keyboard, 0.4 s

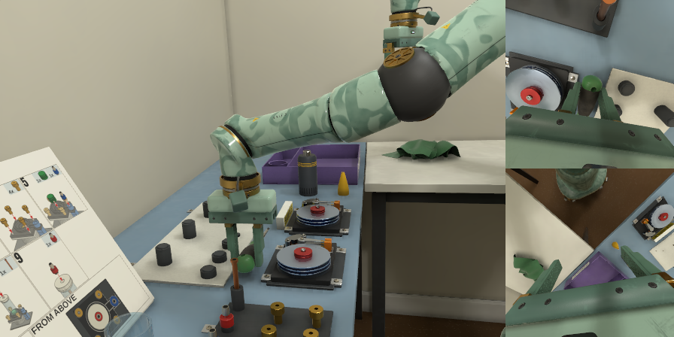R 375 85 1127, -1 100 -3, -75 -2 -66, 110. L -35 349 707, 1 100 -2, -97 1 24, 33. Base. Camera 380, -2 25 97, 100 7 0

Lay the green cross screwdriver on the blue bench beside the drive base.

L> f13 x33
